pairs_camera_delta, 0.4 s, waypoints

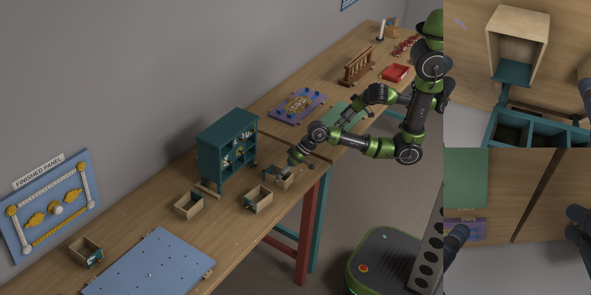R 537 -128 2158, -56 57 60, -36 49 -80, 95, tips 0 -57 145, 12 55 147, -12 56 147. L 263 86 1980, -28 46 84, -56 63 -53, 124, tips 0 71 146, 12 -70 147, -12 -70 147. Base. Camera 1375, -2 -79 -61

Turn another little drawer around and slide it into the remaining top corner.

R: position x=+0 y=+0 z=+0 grip=+1 thumb thumb_x=+0 thumb_y=+0 thumb_z=+0 index index_x=+0 index_y=+0 index_z=+0 middle middle_x=+0 middle_y=+1 middle_z=+0 | L: position x=-3 y=+7 z=+14 rotation rx=+0.6 ry=+0.7 rz=+0.1 grip=-11 thumb thumb_x=+0 thumb_y=-8 thumb_z=+0 index index_x=+0 index_y=+8 index_z=+0 middle middle_x=+0 middle_y=+8 middle_z=+0 | base forward=+0 left=+0 turn_left=+0.0
